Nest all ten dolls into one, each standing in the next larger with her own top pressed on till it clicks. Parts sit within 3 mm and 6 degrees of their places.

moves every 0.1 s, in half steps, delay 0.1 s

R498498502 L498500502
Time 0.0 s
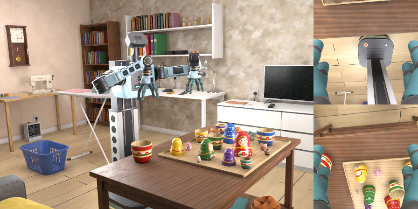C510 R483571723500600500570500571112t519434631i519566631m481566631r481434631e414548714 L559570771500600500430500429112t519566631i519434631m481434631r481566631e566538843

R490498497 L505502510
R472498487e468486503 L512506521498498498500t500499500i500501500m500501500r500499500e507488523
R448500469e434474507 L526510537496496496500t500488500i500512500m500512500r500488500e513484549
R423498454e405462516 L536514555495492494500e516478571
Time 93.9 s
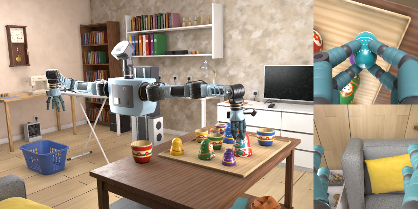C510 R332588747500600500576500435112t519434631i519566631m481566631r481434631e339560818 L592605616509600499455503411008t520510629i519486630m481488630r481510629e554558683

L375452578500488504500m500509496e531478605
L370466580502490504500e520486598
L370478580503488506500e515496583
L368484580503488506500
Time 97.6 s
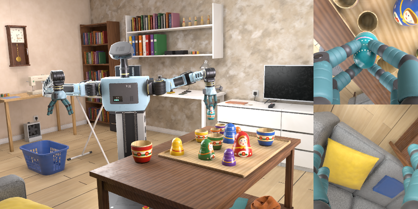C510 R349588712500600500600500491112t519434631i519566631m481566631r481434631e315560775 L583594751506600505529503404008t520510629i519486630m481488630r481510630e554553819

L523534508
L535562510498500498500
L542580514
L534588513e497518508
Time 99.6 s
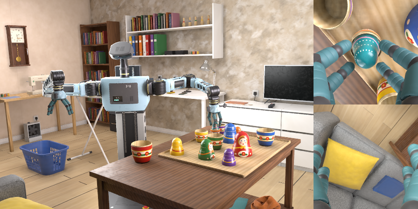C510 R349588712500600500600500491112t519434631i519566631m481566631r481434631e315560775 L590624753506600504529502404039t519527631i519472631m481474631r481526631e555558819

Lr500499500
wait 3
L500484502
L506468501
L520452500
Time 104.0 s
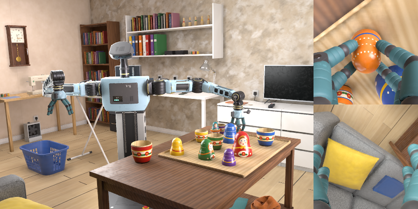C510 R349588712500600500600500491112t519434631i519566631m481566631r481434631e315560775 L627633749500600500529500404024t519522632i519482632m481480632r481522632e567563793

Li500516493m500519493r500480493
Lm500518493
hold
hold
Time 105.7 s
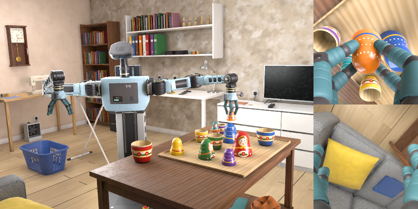C510 R349588712500600500600500491112t519434631i519566631m481566631r481434631e315560775 L615604748501600500529499404019t519518630i519484631m481482631r481519631e563557804

Lt499490497i501516494m501517494r501483494
Li501516494m501517494r501483494
Li501516494m501518493r501483494
Li501516493m501518492r501483493 B502499502
Li501516493m501518492r501483493 B509495508
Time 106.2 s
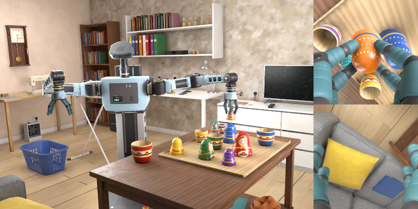C510 R349588712500600500600500491112t519434631i519566631m481566631r481434631e315560775 L615603747500600500529500404019t519518631i519483631m481482631r481519631e563557804

Li501516493m501518493r501483493 B519490517
Li501516493m501518493r501483493 B529484527
Li501516493m501518493r501483493 B538480535
Li501516493m501518493r501483493 B546476542
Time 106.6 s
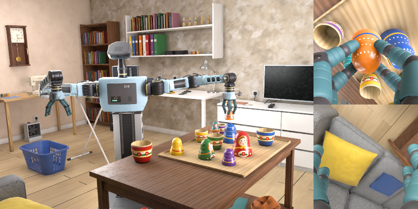C510 R349588699500600500600500497112t519434631i519566631m481566631r481434631e312560763 L612603750500600499534499406019t519519631i519483631m481482631r481519631e559557803

Li501516493m501518493r501483493 B553473547
Li502516493m502518493r502483493 B558470552
Li502516493m502518493r502483493 B561469555
Li502516493m502518493r502483493 B562469556
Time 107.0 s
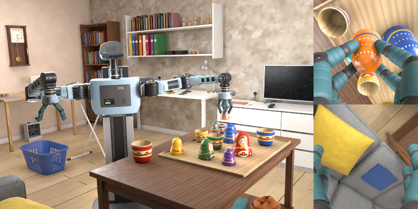C510 R352588665500600500599500511112t519434631i519566631m481566631r481434631e306560725 L605603752500600500547500412019t519519631i519483631m481482631r481519631e545557798

Li502516493m502518493r502483493 B561469555
Li502516493m502518493r502483493 B559470553
Li502516493m502518493r502483493 B555473550
Li502516493m502518493r502483493 B549476544
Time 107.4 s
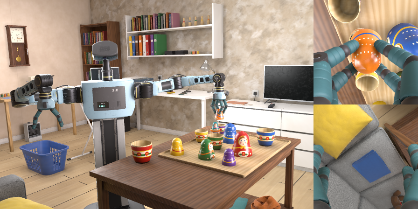C510 R360588628500600500597500526112t519434631i519566631m481566631r481434631e305560680 L596603753501600500560500420019t519519631i519483631m481482631r481519631e530557790

Li502516493m502518493r502483493 B541479537
Li502516493m502518493r502483493 B532482529
Li502516493m502518493r502483493 B522487521
Li502516493m502518493r502483493 B512493512
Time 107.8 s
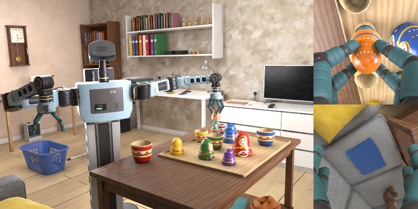C510 R368588605500600500593500536112t519434631i519566631m481566631r481434631e309560649 L591603754500600500568500427019t519519631i519483631m481482631r481519631e521557783

Li502516493m502518493r502483493
Li502516493m502518493r502483493
Li502516493m502517493r502483493
Li502516493m502517493r502483493
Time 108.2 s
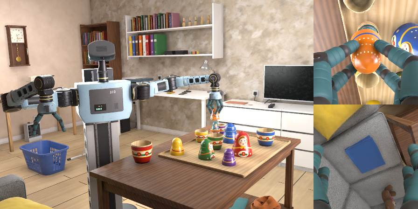C510 R370588603500600500593500537112t519434631i519566631m481566631r481434631e311560643 L591603755500600500569499428019t519519631i519483631m481482631r481519631e519557781

Li502516493m502518493r502483493
Li502516493m502518493r502483493
Li502516493m502518493r502483493
Li502516493m503517493r502483493
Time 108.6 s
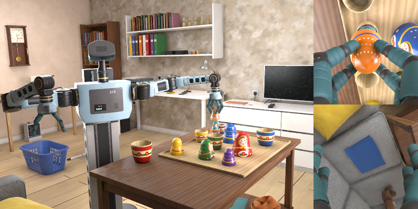C510 R370588603500600500593500537112t519434631i519566631m481566631r481434631e311560643 L591603754500600500569500427019t519519631i519483631m481482631r481519631e519557781

Li503516493m503517493r503483493
Li503516493m503517493r503483493
Li503516493m503518493r503483493
Lt498490496i503516493m503518493r503483493
Li503516493m503517493r503483493
L498502500i503516493m503517493r503483493
L498516496i503516494m503517494r503483494
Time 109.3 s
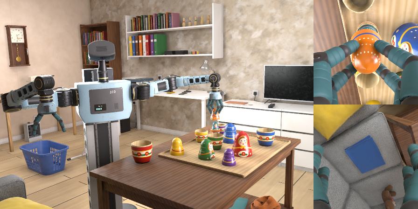C510 R370588603500600500593500537112t519434631i519566631m481566631r481434631e311560643 L591603754500600500569500427019t519519630i519483631m481482631r481519631e519557781

L499534494i503516494m503518494r503483494
L499554494498500500500t499490497i503516493m503518493r503483493
L500566496i503516493m503518493r503483493
L498566498t499489497i503517493m503519492r503482493
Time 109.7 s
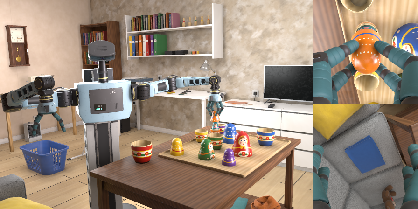C510 R370588603500600500593500537112t519434631i519566631m481566631r481434631e311560643 L591608754500600500569500427020t518519630i519483631m481482631r481519631e519558781

L496556500500500500500t499487496i503519492m503522491r503479492
L496542502t499486495i503522490m503524489r503477490
L498530502t499485494i503523489m503525488r503476489
L498520502i503523489m503525488r503476489
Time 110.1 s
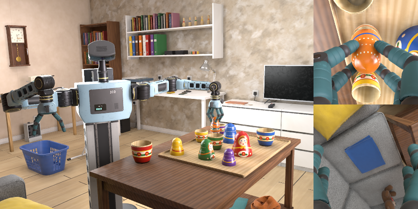C510 R370588603500600500593500537112t519434631i519566631m481566631r481434631e311560643 L591617753500600500569500427019t518519630i519483631m481482631r481519631e519559781

L498514502i503523490m503525489r503476490
L498510500i503523489m503525489r503476489
L498508500i503523489m503525489r503476489
L498508500i503523489m503525489r503476489
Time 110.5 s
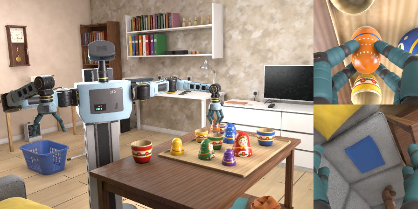C510 R370588603500600500593500537112t519434631i519566631m481566631r481434631e311560643 L591621753500600500569500427019t518518630i519483631m481482631r481518631e520559781

L498508502i503523489m503525489r503476489e502510500
Li503523489m503525489r503476489
Li503523490m503525489r503476490
Li503523490m503525489r503476490
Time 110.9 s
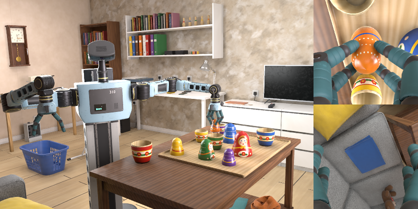C510 R369588603500600500593500537112t519434631i519566631m481566631r481434631e311560643 L590621753500600500569500427019t518518630i519484630m481482631r481518631e520560781

Lt499486495i503523489m503525489r503476489
Li503523489m503525489r503476489
Li503523489m503525489r503476489
L500502502i503522490m503525489r503476490
L500496502i503522490m503525489r503476490
L500482502i503523490m503525489r503476490
L498464502i503523489m503525489r503476489
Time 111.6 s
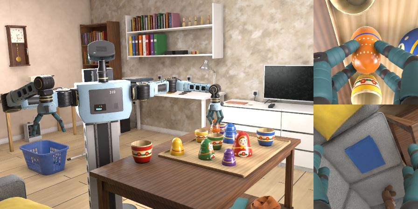C510 R370588603500600500593500537112t519434631i519566631m481566631r481434631e311560643 L591621753500600500569500427019t518518630i519484630m481482631r481518631e520560781

L501434506i503523489m503525489r503476489
L503406512i503523489m503525489r503476489
L515398525i503523489m503525489r503476489
L527408541500502500500i503523489m503525489r503476489
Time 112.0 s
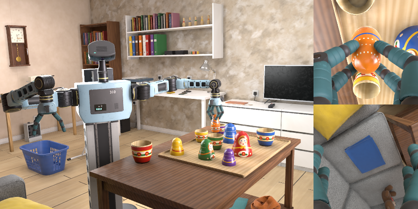C510 R370588603500600500593500537112t519434631i519566631m481566631r481434631e311560643 L591611755500600499569499428019t518518630i519484630m481482631r481518631e519558781

L541434560i503523489m503525489r503476489e524494475
L551464579500504500500i503523489m503525489r503476489
L553486581i503523489m503525489r503476489
L546500574i503523489m503525488r503476489
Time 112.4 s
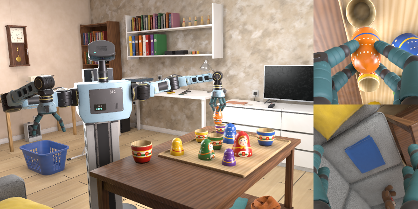C510 R370588603500600500593500537112t519434631i519566631m481566631r481434631e311560643 L598601764500600499568499427019t518518630i519483630m481482631r481518631e522556778

L532502553502502500500i503523489m503525488r503476489
L517502530i503523489m503525489r503476489
Li503523489m503525489r503476489
Li503523489m503525489r503476489
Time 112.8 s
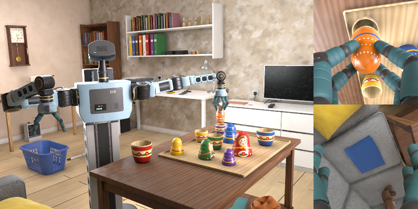C510 R370588603500600500593500537112t519434631i519566631m481566631r481434631e311560643 L603601772499600499567500426019t518518630i519483630m481482631r481518631e527556772

Li503523489m503525488r503476489
Li503523489m503525488r503476489
L496500502i503523489m503525488r503476489
L496514502i503523489m503525488r503476489
L496532504i503523489m503525489r503476489
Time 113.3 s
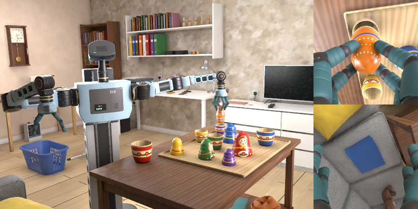C510 R370588603500600500593500537112t519434631i519566631m481566631r481434631e311560643 L603602772500600500567500426019t518518630i519483630m481482631r481518631e528556772

L496548504i503523489m503525489r503476489
L496560502i503523489m503525488r503476489
L496564502i503523489m503525488r503476489
L498562500i503523489m503525488r503476489
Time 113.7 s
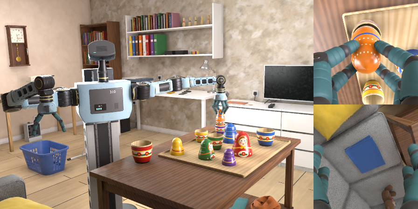C510 R370588603500600500593500537112t519434631i519566631m481566631r481434631e311560643 L603609772499600500567500426019t518518630i519484630m481482631r481518631e527558773

L498552500i503523489m503525489r503476489
L498540500i503523489m503525489r503476489
L498528500i503523489m503525489r503476489
L496520500t499489497i502517493m502519493r502482493
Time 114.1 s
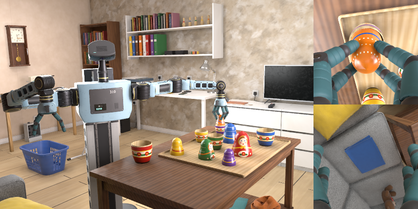C510 R370588603500600500593500537112t519434631i519566631m481566631r481434631e311560643 L603618772499600500567500426019t518518630i519484630m481482631r481519631e527560773

Lt500496499i501506498m501506498r501493498
Lt500501500i500499500m500499500r500501500
Lt500503500i500497500m500497500r500503500
Lt500505500i500495500m500495500r500505500
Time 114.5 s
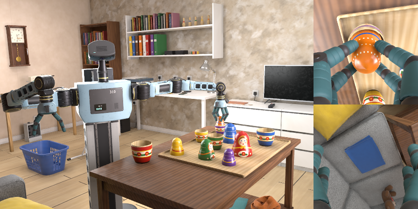C510 R370588603500600500593500537112t519434631i519566631m481566631r481434631e311560643 L603620772500600500567500426022t519520631i519482631m481481631r481520631e527560774

Lt500510500i500488500m500488500r500510500
Lt500511500i500487500r500510500
Lt500505500i500492500m500493500r500506500
Li500497500m500498500r500502500
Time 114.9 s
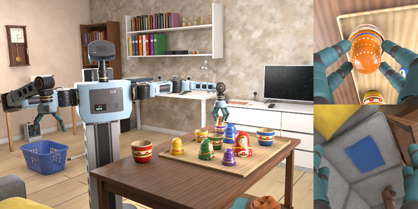C510 R370588603500600500593500537112t519434631i519566631m481566631r481434631e311560643 L603620772500600500567500426043t519530631i519471631m481471631r481529631e527560774

hold
Li500501500
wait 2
L498484498
L497466494500502500500e502498500
L496446478500506500500e496496502
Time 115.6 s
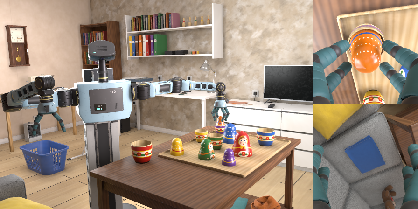C510 R370588603500600500593500537112t519434631i519566631m481566631r481434631e311560643 L603619772500600500567500426043t519530631i519470631m481470631r481530631e527560774

L494434458502508498500t500505500i500495500m500495500r500505500
L488432427502514496500
L483436399504520496500
L479448378504526496500
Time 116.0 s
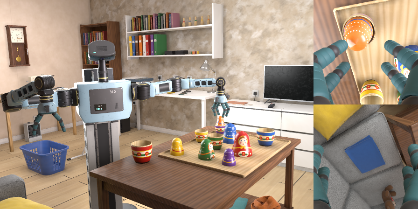C510 R370588603500600500593500537112t519434631i519566631m481566631r481434631e311560643 L602610765501600501563500423050t519534631i519467631m481467631r481533631e526559774

L478462364505528493500
L477476358503528494500
L476486354503528494500e519506474
L476492354503530494500
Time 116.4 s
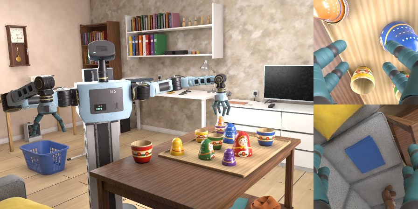C510 R370588603500600500593500537112t519434631i519566631m481566631r481434631e311560643 L599604744505600503551500414053t519534631i519466631m481466631r481534631e527557773

L478498353503530492500
L476502354501530492500
L477506356501528492500
L477508356501528492500
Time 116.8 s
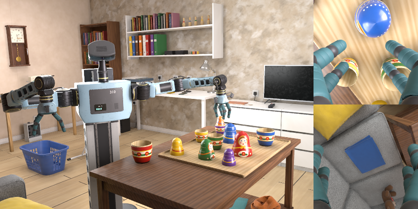C510 R370588603500600500593500537112t519434631i519566631m481566631r481434631e311560643 L596604721510599504537501407053t519534631i519466631m481466631r481534631e531558767

L477512356501528492500
L477514356501530492500
L477514356499530492500
L477514356499530492500
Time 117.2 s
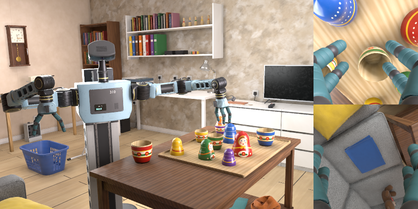C510 R370588603500600500593500537112t519434631i519566631m481566631r481434631e311560643 L593606698514599504522501402053t519534631i519466631m481466631r481534631e537560756

L479514357499528492500
L479516357499528490500
L477516358499528490500e515516396
L477516356499530490500e507514391
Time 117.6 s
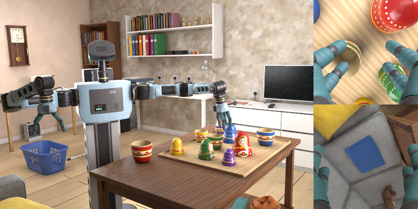C510 R370588603500600500593500537112t519434631i519566631m481566631r481434631e311560643 L590608675519598502506500400053t519534631i519466631m481466631r481534631e541564741

L477514358499530490500e500510387
L479514357499530490500
L479514357497528490500
L480514363497528490500
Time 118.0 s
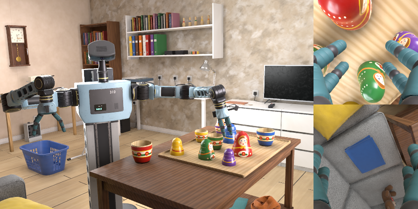C510 R370588603500600500593500537112t519434631i519566631m481566631r481434631e311560643 L587611652523597498490501400053t519534631i519466631m481466631r481534631e542566724

L481512373497526490500
L483510395497522490500
L488506421497516492500
L493502454
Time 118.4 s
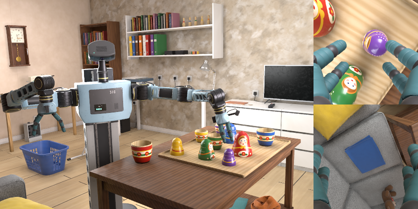C510 R370588603500600500593500537112t519434631i519566631m481566631r481434631e310560643 L584613632526596494477500403053t519534631i519466631m481466631r481534631e537567706

L498500478
hold
hold
hold
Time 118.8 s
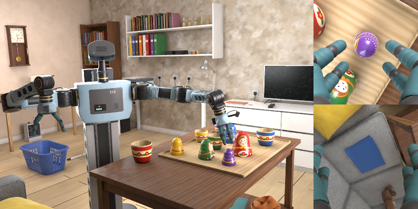C510 R370588603500600500593500537112t519434631i519566631m481566631r481434631e310560643 L584613627528596493474500403053t519534631i519466631m481466631r481534631e535566700

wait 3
L500500504
hold
hold
L498498504
hold
hold
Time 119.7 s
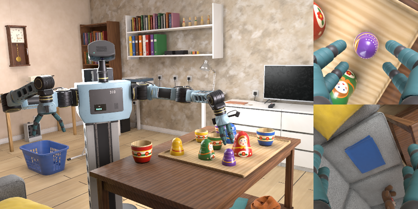C510 R370588603500600500593500537112t519434631i519566631m481566631r481434631e310560643 L584614627528596493474500403053t519534631i519466631m481466631r481534631e535567700

hold
L498514500
L500530500
L500552500
